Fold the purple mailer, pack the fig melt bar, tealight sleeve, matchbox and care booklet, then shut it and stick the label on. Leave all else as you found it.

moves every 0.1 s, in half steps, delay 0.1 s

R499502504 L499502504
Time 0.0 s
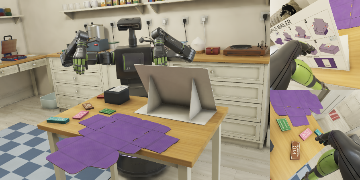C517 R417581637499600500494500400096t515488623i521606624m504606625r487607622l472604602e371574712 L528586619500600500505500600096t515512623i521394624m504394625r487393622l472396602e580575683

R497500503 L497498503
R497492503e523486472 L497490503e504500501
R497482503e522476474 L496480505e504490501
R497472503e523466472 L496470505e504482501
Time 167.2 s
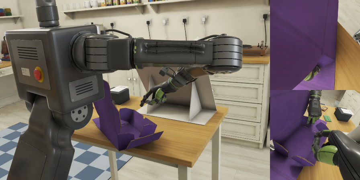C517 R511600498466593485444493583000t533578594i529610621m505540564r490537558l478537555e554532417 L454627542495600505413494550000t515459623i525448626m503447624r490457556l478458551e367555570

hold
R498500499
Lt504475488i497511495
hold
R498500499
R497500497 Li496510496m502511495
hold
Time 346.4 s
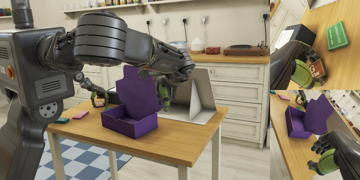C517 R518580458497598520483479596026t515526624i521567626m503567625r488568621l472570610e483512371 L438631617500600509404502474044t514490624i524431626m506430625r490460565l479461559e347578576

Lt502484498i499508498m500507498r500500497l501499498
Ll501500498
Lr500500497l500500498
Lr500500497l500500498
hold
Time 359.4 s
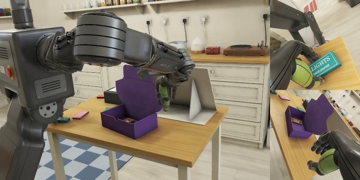C517 R518580458497598521483479596026t515526624i521567626m503567625r488568621l472570610e483512371 L385631570499600498533502594036t515488624i524437626m506437625r490460560l479460554e330557581

Lt500499500i500499500m500499500r500500502l500500501
Lt500502500i500498500m500498500r500500502
Lt500504500i500495500m500496500
Lt500508500i500484500m500483500r500500502l501500502
Lt500514499i501476499m500479500l500500502
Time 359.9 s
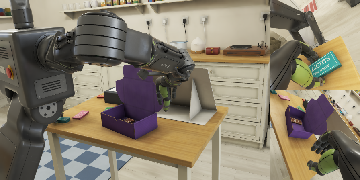C517 R518580458497598520483479596026t515526624i521567626m503567625r488568621l472570610e483512371 L385631570499600498533502594040t515490624i524435626m506435625r490460561l479460555e330557581

Lt500514499i500472498m500483500r500500502l500501502
Lt500504499i499477497m500489499r500500502l500500502
Lt500494500i499490498m500492500r500500502
Li500505501m500494501r500500503l500500502
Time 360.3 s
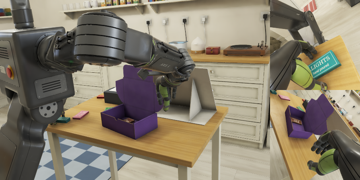C517 R518580458497598520483479596026t515526624i521567626m503567625r488568621l472570610e483512371 L385631570499600498533502594076t515503624i524407624m506417624r490460564l479461557e330557581

Lt500492501i500509502m500499501
Lt500496501i500507502
Lt501491501i500506501m500504501r500499499l501500500
Lt501486500i500506500m500506500r500500497l501500497
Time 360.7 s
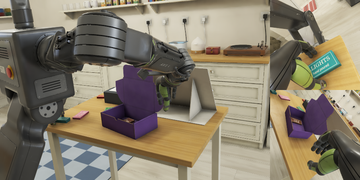C517 R518580458497598520483479596026t515526624i521567626m503567625r488568621l472570610e483512371 L385631570500600498533502594070t514498624i523412625m506414625r490460566l478461559e330557581

Lt501484500i500507500m500507500
Lt501486500i500506500r500500497
L498488499t501491500i500502500m500501500r500500497l501500498
L498460499t500496500i500499500m500498500r500500497l500500498
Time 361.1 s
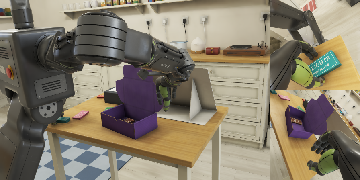C517 R518580458497598520483479596026t515526624i521567626m503567625r488568621l472570610e483512371 L385631570500600499533501594054t515488625i524419625m506420625r490460563l479461557e330557581

L499436502t499508500i500495500m500494500r500500502l500500502
L499430502t499509500i500495500l500501503
L498446499
L500472500r500500502l500500502
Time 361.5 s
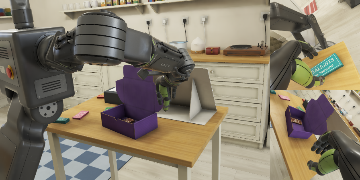C517 R518580458497598520483479596026t515526624i521567626m503567625r488568621l472570610e483512371 L385620570499600499533502594059t515489625i524416625m506416625r491460563l479461557e328551583

L499494502
Lr499500502
hold
hold
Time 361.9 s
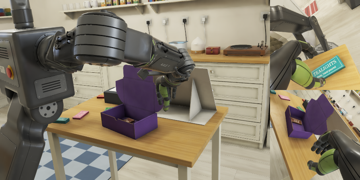C517 R518580458497598520483479596026t515526624i521567626m503567625r488568621l472570610e483512371 L385617571499600498533502594062t515492625i524414625m506415625r490460566l479461559e328549583

L500524500500496500500
L500548500
L500554500500496500500
L499546502
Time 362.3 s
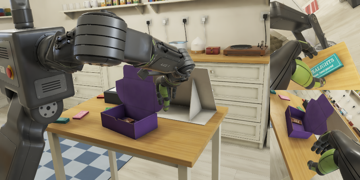C517 R518580458497598520483479596026t515526624i521567626m503567625r488568621l472570610e483512371 L385623570499600498531502595062t515492625i524414625m506415625r490460566l479461559e328552582

L500540500
L498534499
L498520499
hold
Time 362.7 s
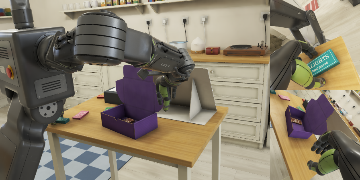C517 R518580458497598520483479596026t515526624i521567626m503567625r488568621l472570610e483512371 L385631570499600498531502595062t515492624i524414625m506415625r490460566l479461559e330557581

Lt500495500i500505500m500505500
Li500505500
hold
Li500505500m500505500
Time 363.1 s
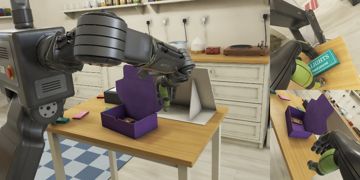C517 R518580458497598521483479596026t515526624i521567626m503567625r488568621l472570610e483512371 L385631570499600499531501595060t515492624i524416625m506418625r490460566l479461559e330557581

Li500505500
Lt500499500i500505500m500504500
Li500505500m500504500
Li500505500m500504500
Lt500499500i500505500m500504500
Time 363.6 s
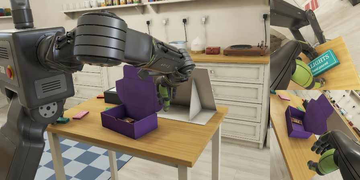C517 R518580458497598521483479596026t515526624i521567626m503567625r488568621l472570610e483512371 L385631570499600499531501595057t515493624i524418625m506424625r490460566l479461559e330557581

Li499500500m500504500
Lm500504500
Lm500504500
Lm500504500
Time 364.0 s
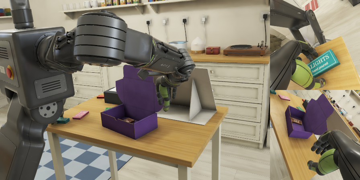C517 R518580458497598521483479596026t515526624i521567626m503567625r488568621l472570610e483512371 L385631570499600499531502595054t514493624i523419625m506429625r490460566l479461559e330557581

Lm500504500
Lm500504500
L500508503498498499500m500504500
Lm500504500
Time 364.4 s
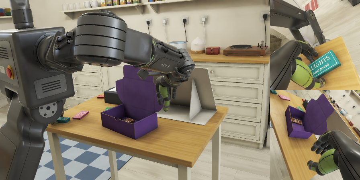C517 R518580458497598521483479596026t515526624i521567626m503567625r488568621l472570610e483512371 L385631570499600499531502595052t514493624i523418625m506433625r490460566l479461559e330557581

Lm500504500
Lm500504500
Lm500504500
Lt501497500m501500500
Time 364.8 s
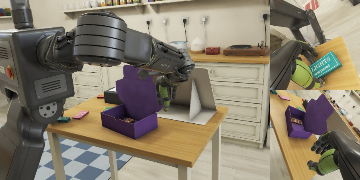C517 R518580458497598521483479596026t515526624i521567626m503567625r488568621l472570610e483512371 L385631570499600499530502595049t514492624i523418625m506438625r490460566l479461559e330557581

Lt501492500i500502500m500501499r500499499
Lt501487500i500505500m500503499r500500497l500500498
Lt501484499i500507500m500505498l501500497
Lr500500497
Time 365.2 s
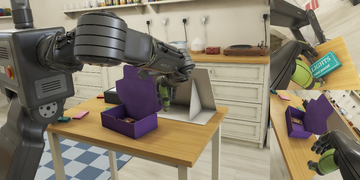C517 R518580458497598521483479596026t515526624i521567626m503567625r488568621l472570610e483512371 L385631570499600499530501595048t515491624i524418625m506438625r490460564l479461558e330557581

Lt501484499i500508500m500507498r500500497l501499497
Li499508499m499508497r500500497
hold
Lt500484499m499511497r500499497l500500498
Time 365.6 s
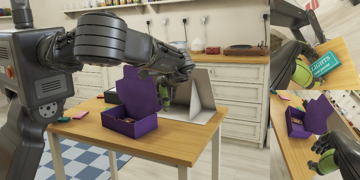C517 R518580458497598521483479596026t515526624i521567626m503567625r488568621l472570610e483512371 L385631570500600499530501595042t515488624i523425625m506438625r490460561l479460555e330557581

L497500500t500485499i500502500m500509498l500500498
L497490500
L500472500m500509497r500499498l500499498
L506452500500498500500t499487498m499513494
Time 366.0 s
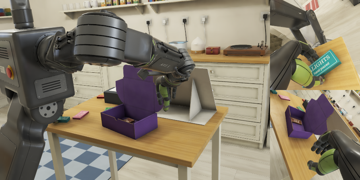C517 R518580458497598520483479596026t515526624i521567626m503567625r488568621l472570610e483512371 L385630570500600498530502595039t516486625i523428625m506436627r490459558l479460553e329556581

L529448490502492501500
L561460478502482504500m500512495r500499499l500499499
L585470470502474504500
L596472466500468503500
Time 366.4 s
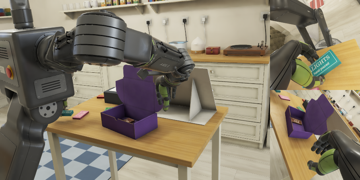C517 R518580458497598520483479596026t515526624i521567626m503567625r488568621l472570610e483512371 L394620567498600499521501598039t516487624i523428625m507437627r490458557l478459551e331556583

L596470466502466501500m499511495r499499499
L596468466502468501500
L596466466500468500500
L598466465501466498500
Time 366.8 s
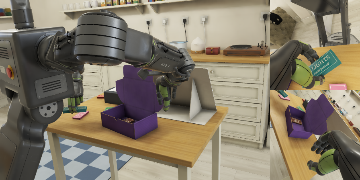C517 R518580458497598520483479596026t515526624i521567626m503567625r488568621l472570610e483512371 L415614560496600500497500600039t516487624i523428625m507437627r489457556l478458551e345567584

L595466465501466498500
L595468462500468497500
L595474462500468497500
L596478460500468497500
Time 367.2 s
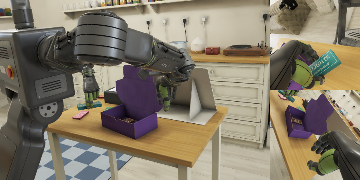C517 R518580458497598520483479596026t515526624i521567626m503567625r488568621l472570610e483512371 L437607552497600499473500596039t516487624i523428625m507437627r489457556l478458551e361574583

L597482459500470497500
L597488459500470497500
L596492458498472496500
L596498458500472494500
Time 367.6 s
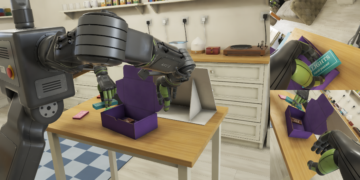C517 R519580458497598520483479596026t515526624i521567626m503567625r488568621l472570610e483512371 L459605543498600499452500587039t516487624i523428625m507437627r489457556l478458551e379578580

L593504458501474496500
L594510456500476497500
L587512458500476497500
L572510467501480496500
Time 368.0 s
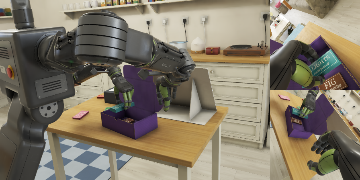C517 R519580458497598520483479596026t515526624i521567626m503567625r488568621l472570610e483512371 L480606533499600498436501577039t516487624i523428625m507437627r489457556l478458551e397581573

L548506477501488496500t498488499m499512495
L518502491500494497500
L500500500
Lm500513494
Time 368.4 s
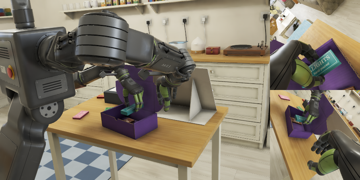C517 R519580458497598520483479596026t515526624i521567626m503567625r488568621l472570610e483512371 L490607529501600499430502571039t515487624i523428625m506437627r489457556l478458551e405581567

hold
hold
hold
L496498499
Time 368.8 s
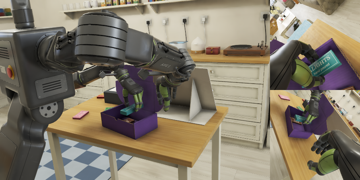C517 R519580458497598520483479596026t515526624i521567626m503567625r488568621l472570610e483512371 L489608529501600499430502571040t515487625i523428625m507437626r489457556l478458551e405581567

L494498500
hold
hold
hold
L504518498500506500500
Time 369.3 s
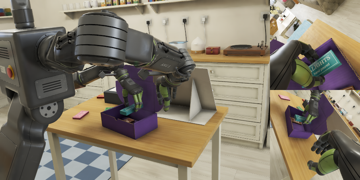C517 R519580458497598520483479596026t515526624i521567626m503567625r488568621l472570610e483512371 L489608529501600499430502571040t515488625i523428625m507437626r489457556l478458551e404581568

L511540496500510500500
L509552495500510500500
L508554496500508500500
L504554498
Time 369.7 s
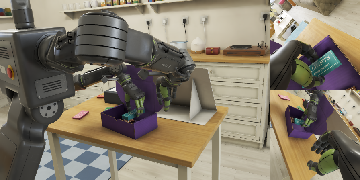C517 R519580458497598520483479596026t515526624i521567626m503567625r488568621l472570610e483512371 L491615528501600499434502575040t515488625i523428625m507437626r489457556l478458551e405582565

L498552499
L497544500
L497530500
L497520500
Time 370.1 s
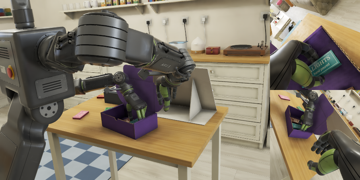C517 R519580458497598520483479596026t515526624i521567626m503567625r488568621l472570610e483512371 L492627528501600498435502576040t515488625i523428625m507437626r489457556l478458551e405585562

L498516499t499490499m499509496
L498508499t500497500m500503499
Lt500501500i500499500m500499500
Lt500503500i500496500m500497500
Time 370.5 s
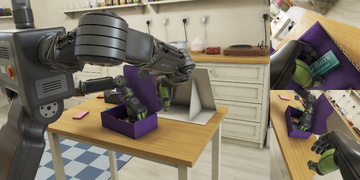C517 R519580458497598520483479596026t515526624i521567626m503567625r488568621l472570610e483512371 L492631528501600498435502576040t515488625i523428625m507437626r489457556l478458551e404586561

Lt500505500i500494500m500495500
Lt500506500i500494501m500480499r500500503l501502504
Li501495501r500501504l500501503
Lm499486499r501502507l501502506
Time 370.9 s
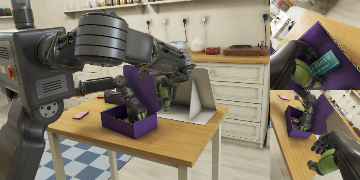C517 R519580458497598520483479596026t515526624i521567626m503567625r488568621l472570610e483512371 L492631528501600499435501576050t515491625i523423625m507430626r489458557l478459552e404586561

Lt500502499m499493499r500501504l500501503
Lt500497500m499500500r500501506l501501505
L497492500t500491500i500503500m500505500r500500502l501500502
L497476500t500486499i499505499m500508499r500500498l501499499
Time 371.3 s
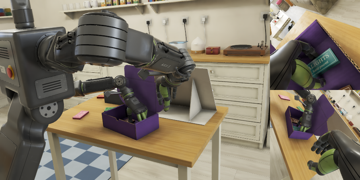C517 R519580458497598520483479596026t515526624i521567626m503567625r488568621l472570610e483512371 L492631528501600499435501576060t515494624i524420626m506417625r490459563l478461557e404586561

L497456503t501486499i499506499m500507499r500500497l501500497
L496434502t500502500i500496500m500497500r500500502l500500502
L497418500m500495501r500501503l500501502
L497416500r500500502
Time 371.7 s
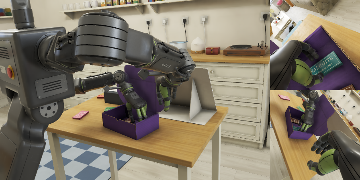C517 R519580458497598520483479596026t515526624i521567626m503567625r488568621l472570610e483512371 L491622528501600499435502576042t516480624i523424625m506424624r490460563l479461557e405584564

L497428500r500500501l500500501
L497456500
L497484500
hold
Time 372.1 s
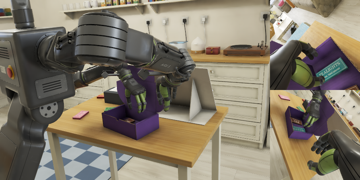C517 R519580458497598520483479596026t515526624i521567626m503567625r488568621l472570610e483512371 L492608528501600499435502576053t515487624i524419625m506419625r490460566l478461559e408580567

L497498500
L493498502500498500500
L474496512501490498500
L451492527501478498500
L430490540503470500500
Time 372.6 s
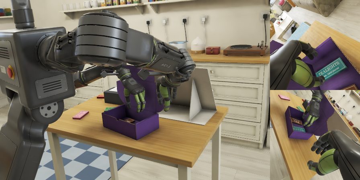C517 R519580458497598520483479596026t515526624i521567626m503567625r488568621l472570610e483512371 L490607529501600499433501574053t515488624i524419625m506419625r490460566l478461560e405580568

L418488548503466500500
L418488551503464500500
L424488556503462500500m500499500
L433490561503462500500
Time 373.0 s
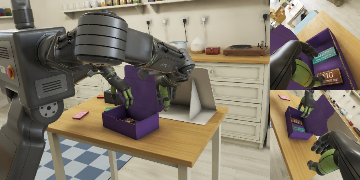C517 R518580458497598520483479596026t515526624i521567626m503567625r488568621l472570610e482512371 L474605540502600502416501555054t515488624i524419625m506419625r490460566l478461560e387583574

L438490568502462501500
L441490573500462500500
L444490576501464498500t500501500i500499500
L450490578501464498500
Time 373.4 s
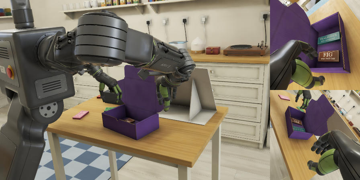C517 R519580458497598520483479596026t515526624i521567626m503567625r488568621l472570610e483512371 L460603554501600503404500528054t515488624i524419625m506418625r490460566l478461560e368582578

L457490582501462498500
L462492588501462498500
L465494591501464498500m500499500
L470496592500464497500
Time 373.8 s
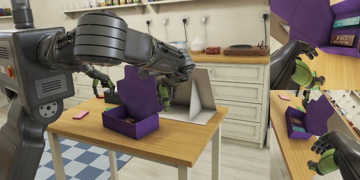C517 R518580458497598520483479596026t515526624i521567626m503567625r488568621l472570610e483512371 L451601572502600504400502501055t515488624i524418625m506418625r490460566l478461560e355577579

L472496592500462497500
L476498594498462499500
L480498595498462499500t500501500i500499500
L481502597501462498500
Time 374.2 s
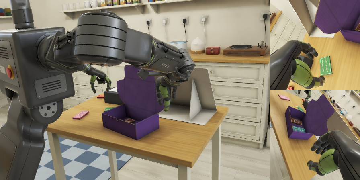C517 R518580458497598520483479596026t515526624i521567626m503567625r488568621l472570610e483512371 L445601593502600504404503473056t515488624i524418625m506418625r490460566l478461560e348573580

L483504595501464498500
L485506592498464499500
L488508592498462499500m500499500
L489512590500462497500
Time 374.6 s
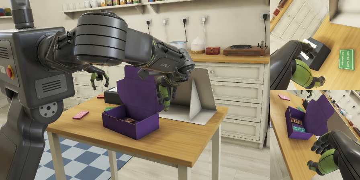C517 R518580458497598520483479596026t515526624i521567626m503567625r488568621l472570610e483512371 L442602613502600504415503447057t515489624i524417625m506418625r490460566l478461560e348573581

L488514589500462497500
L489516585498462499500
L489520582498462499500t500501500i500499500
L487524578500464500500
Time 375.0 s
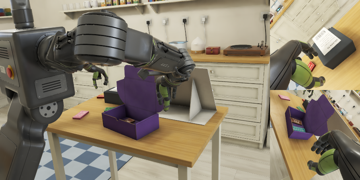C517 R518580458497598520483479596026t515526624i521567626m503567625r488568621l472570610e483512371 L439606633502600503434503425057t515489624i524417625m506417625r490460566l478461560e355574582

L487526575500462500500
L485530571500462500500
L484532565500464500500m500499500
L486528557500468500500
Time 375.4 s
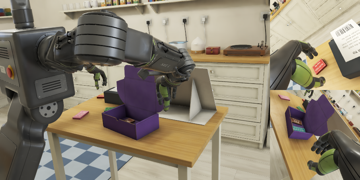C517 R518580459497598520483479596026t515526624i521567626m503567625r488568621l472570610e483512371 L437612650501600502458502409058t515490624i524417625m506417625r490460566l478461560e364575583

L490522543500474500500
L493512523502484501500
hold
L497498500
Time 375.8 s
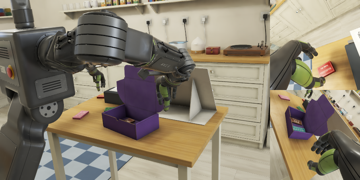C517 R519580459497598520483479596026t515526624i521567626m503567625r488568621l472570610e482512371 L435617659500600501476501403059t515490624i524417625m506416625r490460566l478461560e371574584

hold
L497502500
L498522499500502500500
L498544499
